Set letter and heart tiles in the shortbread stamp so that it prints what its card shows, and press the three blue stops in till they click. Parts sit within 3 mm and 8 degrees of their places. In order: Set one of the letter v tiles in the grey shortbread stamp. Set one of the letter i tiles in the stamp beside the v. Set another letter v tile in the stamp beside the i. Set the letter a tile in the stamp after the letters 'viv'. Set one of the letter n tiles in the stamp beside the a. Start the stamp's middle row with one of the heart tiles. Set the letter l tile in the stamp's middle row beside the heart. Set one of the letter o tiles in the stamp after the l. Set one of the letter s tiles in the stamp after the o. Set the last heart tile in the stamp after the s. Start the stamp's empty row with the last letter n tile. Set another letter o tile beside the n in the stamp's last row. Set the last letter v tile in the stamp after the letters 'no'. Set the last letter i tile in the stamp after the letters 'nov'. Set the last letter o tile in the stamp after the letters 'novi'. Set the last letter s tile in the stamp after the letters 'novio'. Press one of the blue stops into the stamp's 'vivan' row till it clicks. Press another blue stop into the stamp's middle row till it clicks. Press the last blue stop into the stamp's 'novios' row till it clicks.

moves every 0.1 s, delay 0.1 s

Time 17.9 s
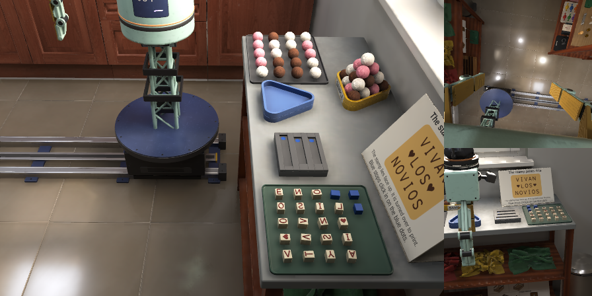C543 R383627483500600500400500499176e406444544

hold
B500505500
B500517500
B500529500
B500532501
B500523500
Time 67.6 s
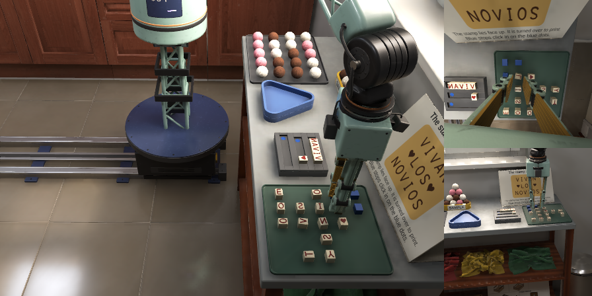C543 R567675401500600500488500401026e522535495

R500510501
R500506500
R500503500500500500484
hold
R500500500
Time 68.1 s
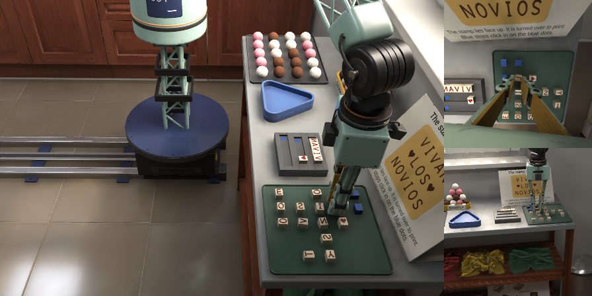C543 R567678402500600500488500401019e522537494

hold
R500499500
R500490500
R500481501500501500500
R498475507500507500500
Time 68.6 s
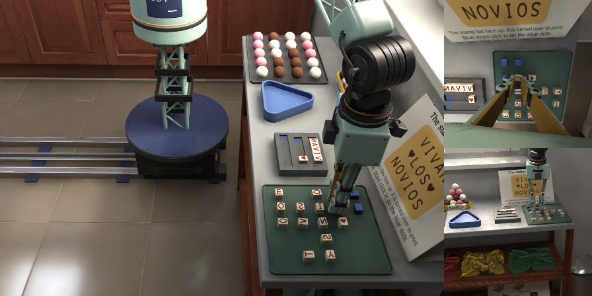C543 R567674402500600500488500401019e521534495

R495477514500514500500
R491481524501524500500
R488487532501532500500
R487494537502537501500
R486497539502539501500
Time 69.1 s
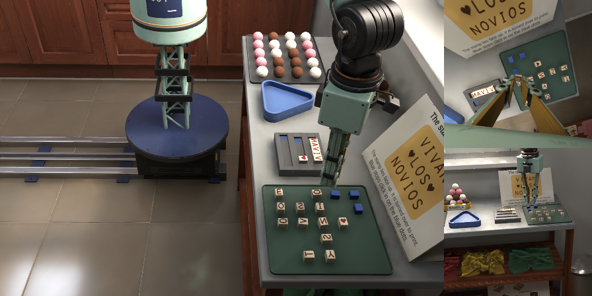C543 R562666415501600498442499418019e519512502

R486500539502539501500
R486500539502539501500
R487501538503538501500
R488503536503536501500
R489505530502530500500
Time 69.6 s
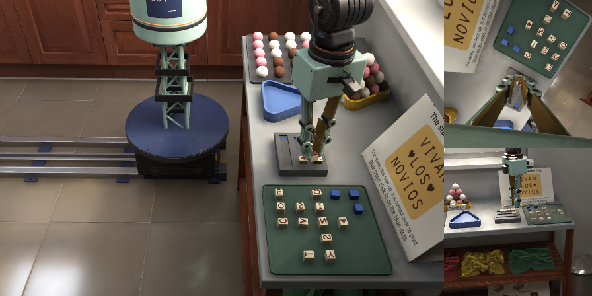C543 R555667436500600498403500477019e518496509

R492506522502521500500
R496505512502512501500
R499504505502505501500
R500503501
hold
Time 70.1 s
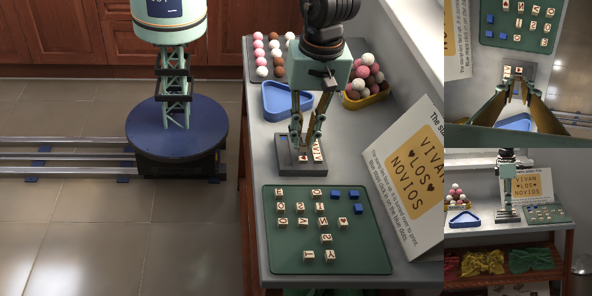C543 R553669442500600500400500499019e518495510

hold
hold
R500505499
R501509499
R501510499
R500508500
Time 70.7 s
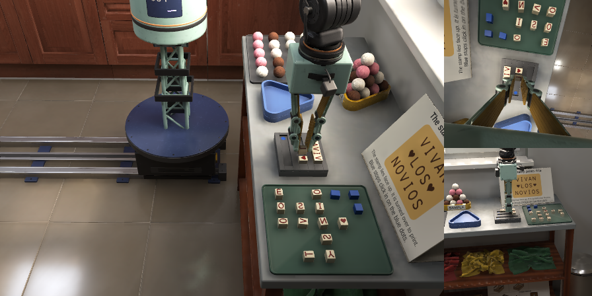C543 R553672442500600501400500498019e518497509

R500507499
R500506498
R500503498
R500502499
hold
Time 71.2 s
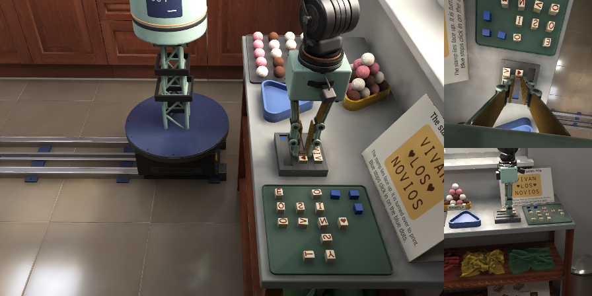C543 R553674441500600501400500498019e519499508

hold
R500501500500500500510
R500501500500500500505
hold
hold
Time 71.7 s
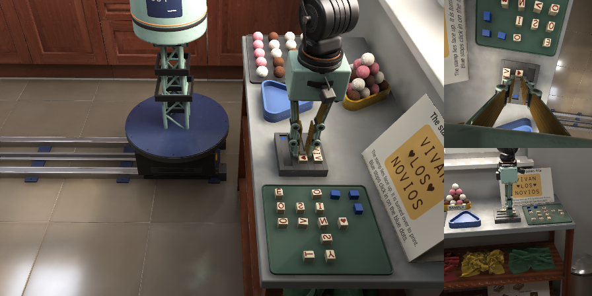C543 R553675441500600500400500498024e519499508

hold
hold
R500496500
R500491500
R501486495
R503485486500499500500
